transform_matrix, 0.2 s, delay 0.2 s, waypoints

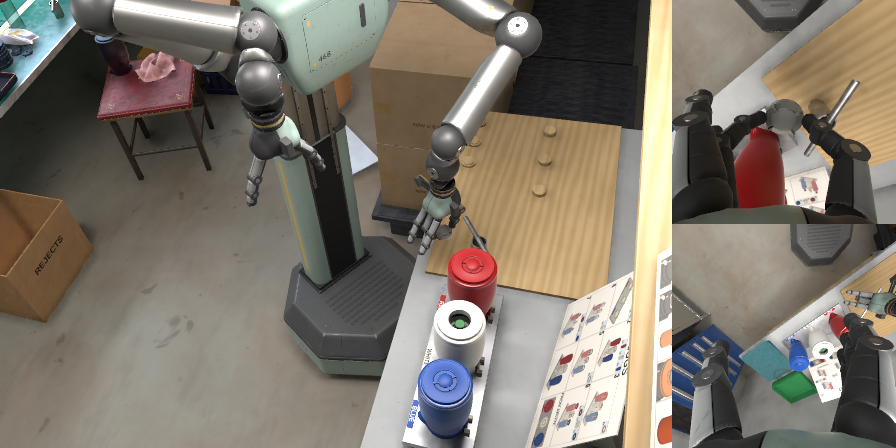R 383 -352 1367, -1 0 -100, 0 100 0, 126, tips 0 -75 145, 23 74 147, 0 74 147, -23 74 147. L 437 16 939, 0 -1 -100, 11 99 -1, 40, tips 0 30 145, 23 -84 143, 0 -28 146, -23 -83 144. Base. Camera 1227 -748 2300, -56 33 -76, 62 77 -12
right matrix: -1.000 0.000 -0.011 0.383 0.000 1.000 -0.002 -0.352 0.011 -0.002 -1.000 1.367; gripper: 0.126; thumb: 0.000 -0.075 0.145; index: 0.023 0.074 0.147; middle: 0.000 0.074 0.147; ring: -0.023 0.074 0.147
left matrix: -0.994 0.106 0.001 0.437 0.106 0.994 -0.006 0.016 -0.002 -0.006 -1.000 0.939; gripper: 0.040; thumb: 0.000 0.030 0.145; index: 0.023 -0.084 0.143; middle: 0.000 -0.028 0.146; ring: -0.023 -0.083 0.144
base: 0.000 0.000 0.000

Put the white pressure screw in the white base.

right matrix: -1.000 0.001 -0.002 0.383 0.001 1.000 0.000 -0.351 0.002 0.000 -1.000 1.368
left matrix: -0.983 0.182 -0.003 0.489 0.182 0.983 0.000 -0.010 0.003 0.000 -1.000 1.031; gripper: 0.026; thumb: 0.000 0.022 0.143; middle: 0.000 -0.016 0.143; ring: -0.023 -0.087 0.141
